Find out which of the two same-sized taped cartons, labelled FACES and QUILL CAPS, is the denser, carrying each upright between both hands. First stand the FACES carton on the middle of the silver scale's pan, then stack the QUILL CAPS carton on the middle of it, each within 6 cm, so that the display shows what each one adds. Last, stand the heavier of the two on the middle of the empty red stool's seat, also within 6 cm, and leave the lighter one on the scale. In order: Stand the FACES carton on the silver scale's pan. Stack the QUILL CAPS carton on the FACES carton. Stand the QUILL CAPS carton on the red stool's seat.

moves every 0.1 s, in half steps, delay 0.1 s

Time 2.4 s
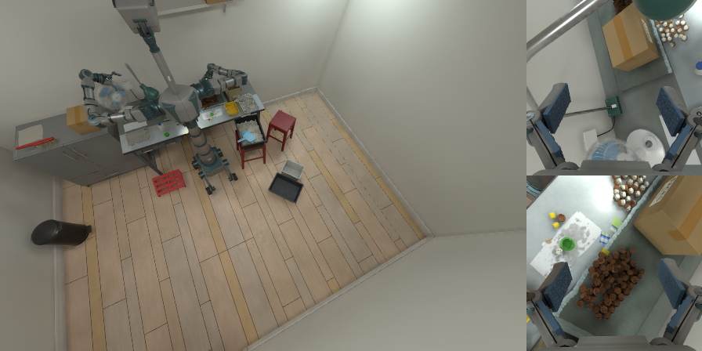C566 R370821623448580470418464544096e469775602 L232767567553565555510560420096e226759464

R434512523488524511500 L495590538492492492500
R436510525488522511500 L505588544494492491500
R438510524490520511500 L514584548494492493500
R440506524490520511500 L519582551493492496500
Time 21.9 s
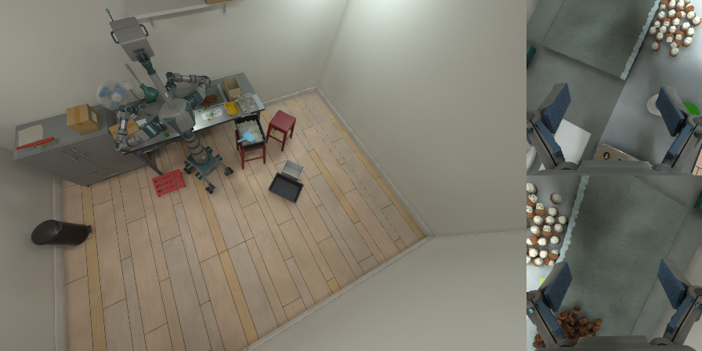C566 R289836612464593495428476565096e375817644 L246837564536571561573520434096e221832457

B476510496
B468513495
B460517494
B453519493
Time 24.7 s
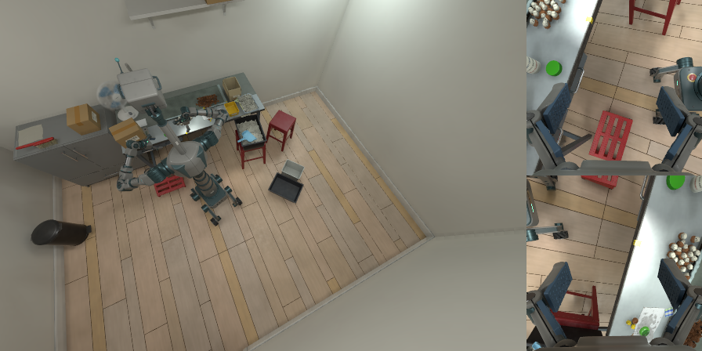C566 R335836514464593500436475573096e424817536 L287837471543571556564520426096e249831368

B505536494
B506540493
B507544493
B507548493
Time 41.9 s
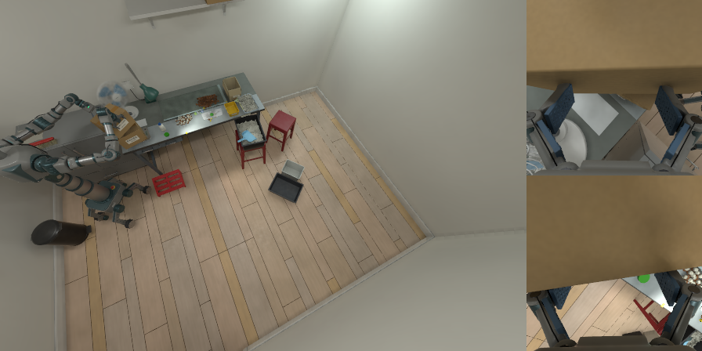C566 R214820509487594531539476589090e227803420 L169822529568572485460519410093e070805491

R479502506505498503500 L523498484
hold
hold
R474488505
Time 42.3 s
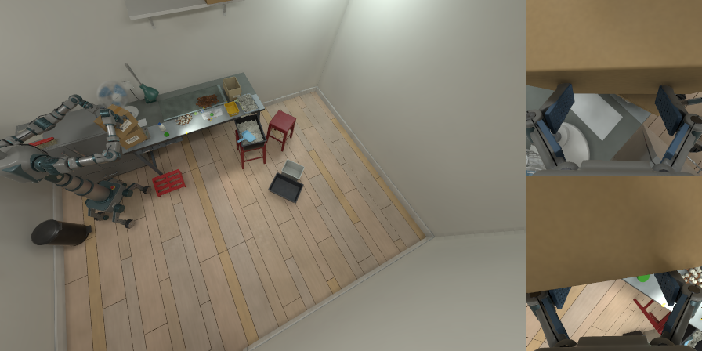C566 R215823510488594532540475588090e227804419 L171824530568572485459519411093e071805490

hold
R476494504 L517490479
R476498504 L517494479
R474500503 L517496479
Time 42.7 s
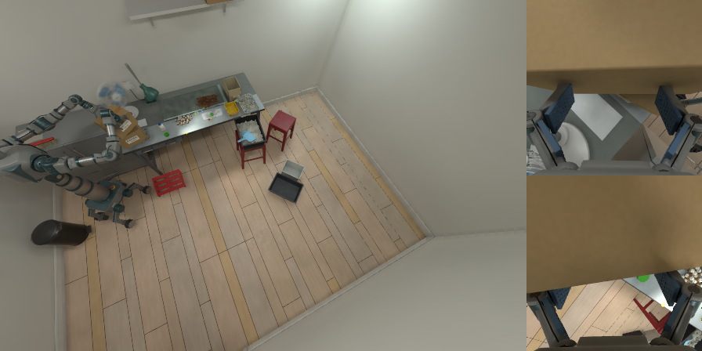C566 R215823510488594532540476588090e227804419 L171825530568572485459519411093e071806490

R474498503 L517496479
R474498505 L517496479
R474500505 L518496481
R474502505 L518496481
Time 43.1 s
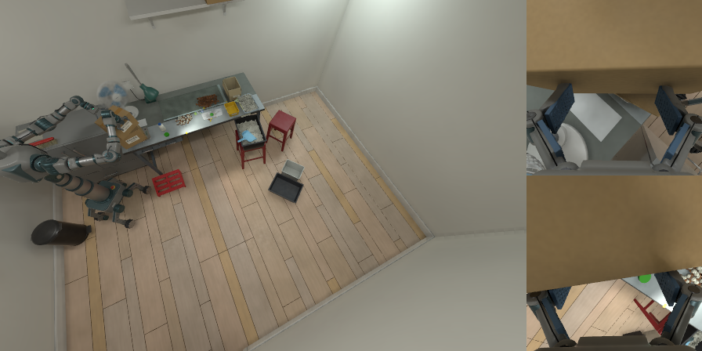C566 R215826509488594532540475588090e227805418 L171827530568572485460519411093e071808490

R474502505 L517496479
R497494497500500500500 L495496495500500500500
hold
hold
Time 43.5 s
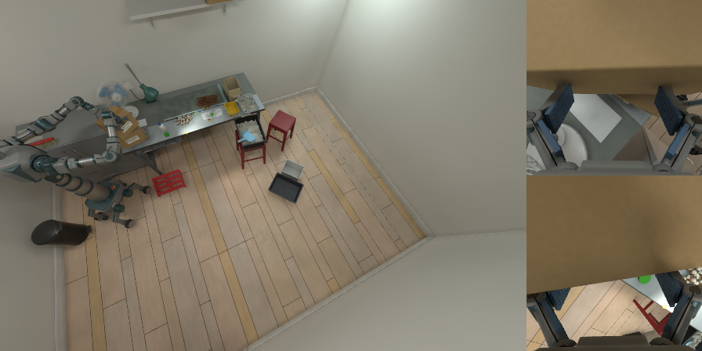C566 R215826509488594532540475588090e227805418 L170827530568572485460520411089e071808490

L498498494500500500510
hold
hold
R507498494 L488496501500502500495
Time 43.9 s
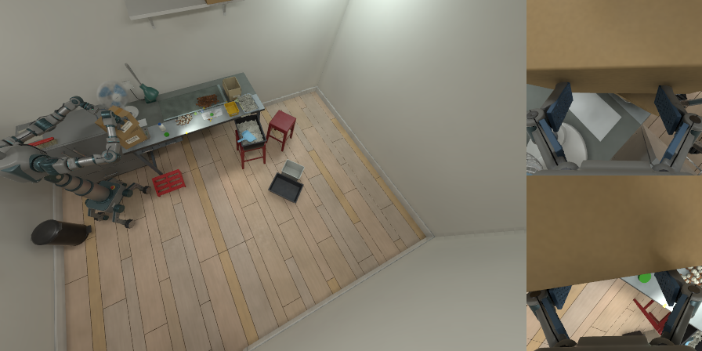C566 R215826509488594532540475588090e227805418 L170828530568572485460519410096e071808490

R518496489500500500506 L475496507
R528496482 L464496511
R532494481 L460496512500500500505
R529494484 L464494511
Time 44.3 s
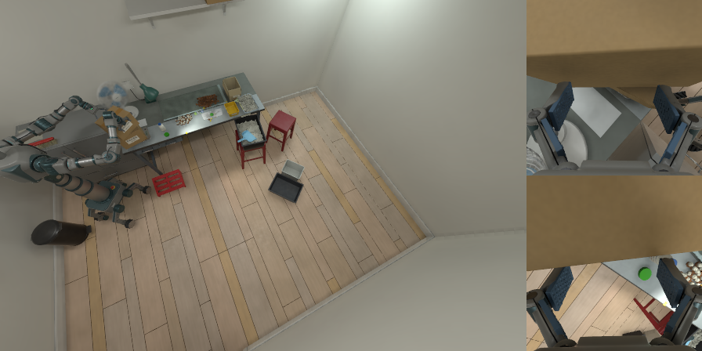C566 R220826507488594532540475588096e229804414 L165828532568572485459519411090e066810491

R521496486 L473494509
R510496491 L485496504
hold
R498496499
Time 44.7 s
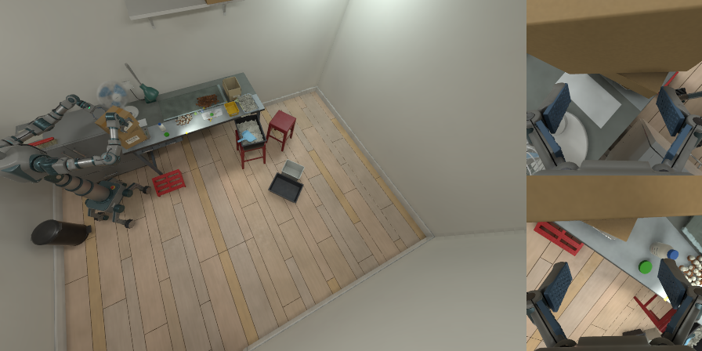C566 R224826505487594532540475588096e229804413 L161827534568572485459519411096e064810492

hold
hold
hold
L497496495
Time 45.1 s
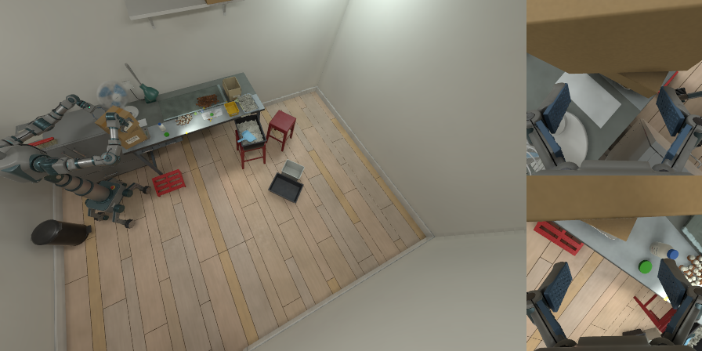C566 R224826505488594532540475588096e229804413 L161827534568572484459519411096e064810492

L497494495
hold
hold
hold
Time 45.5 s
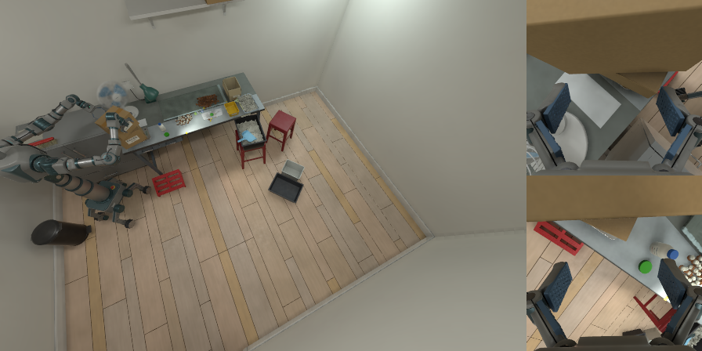C566 R224826505488594532540475588096e229804413 L161827533568572485459519411096e064810492

R485496504500500500494 L510496491499500498494
R460496514501498502500 L532496481501498498500
R450496521 L545496474501498498500
R454496520501500502500 L542496477
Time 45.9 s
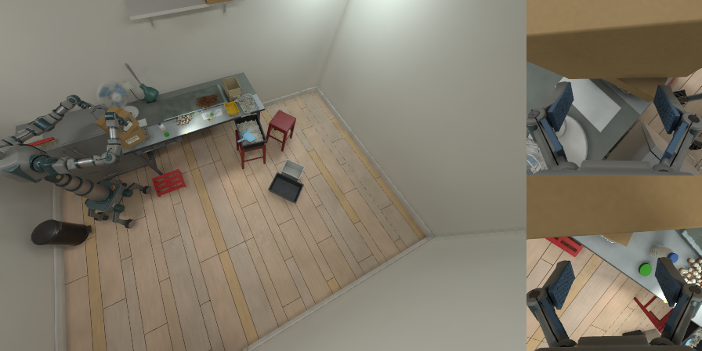C566 R219826507486594532539476589090e228805416 L166827531569571485460520411090e068810491

R462496514502500501500 L530494482499500498500
R473496509 L519494487
R473496509 L519494485
L518494483
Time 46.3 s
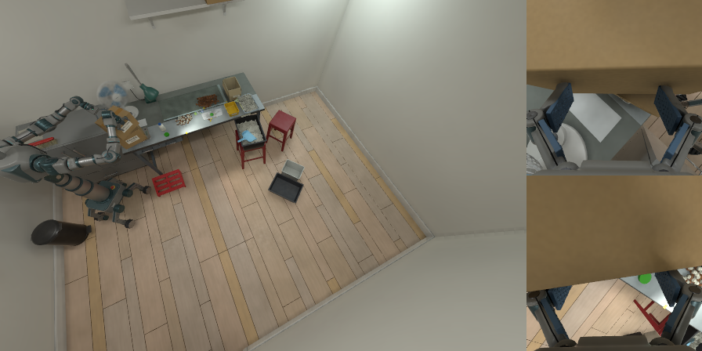C566 R215826509487594532540475588091e227805418 L171827530568572485460519411093e072808489

R473496509
hold
R473492509 L518486483501498496492
R471482509 L518478483
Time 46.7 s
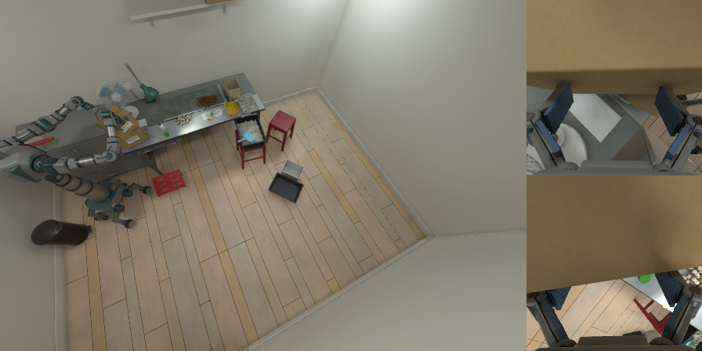C566 R215826509488594532540475588091e227805418 L171827530568572485460519411094e072808489

R471460509 L518456481
R470432506503496505500 L519426478
R471422501 L518416475
R471434501 L518428475
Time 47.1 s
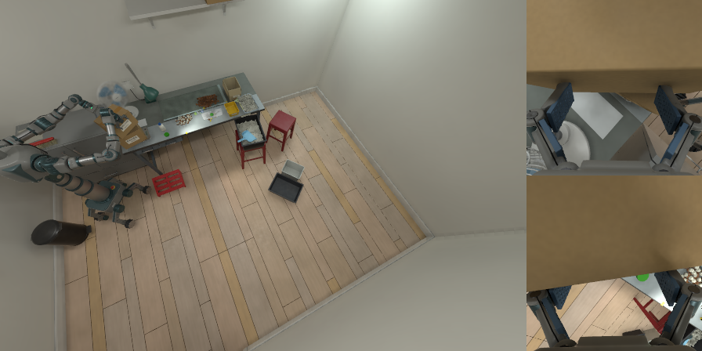C566 R215818510488594531540476588090e226801421 L170819530568572485460520411092e072802490

R472456505 L519452478498500492507
R473476507 L520472480
L519484478498498494505
hold
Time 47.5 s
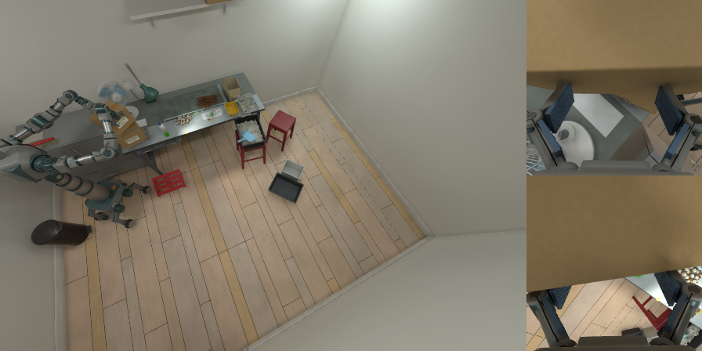C566 R215812510488594531540476588090e226800423 L171813530568572485459519411093e073799490

hold
hold
hold
hold
B496497498
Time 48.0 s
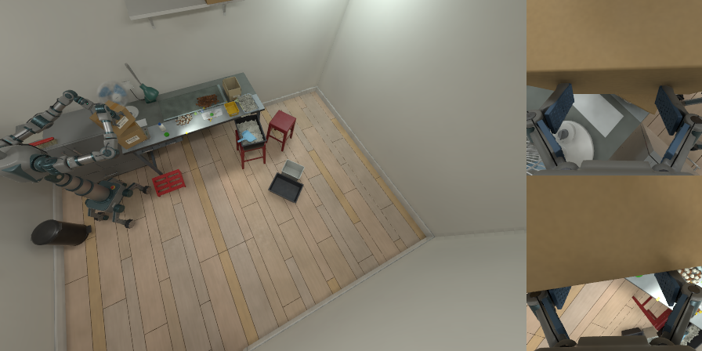C566 R215812510488594531540476588090e226800423 L171813530568572485460519411093e073799490

B489491494
B480485490
B472479486
L527484468501498496500 B465473482
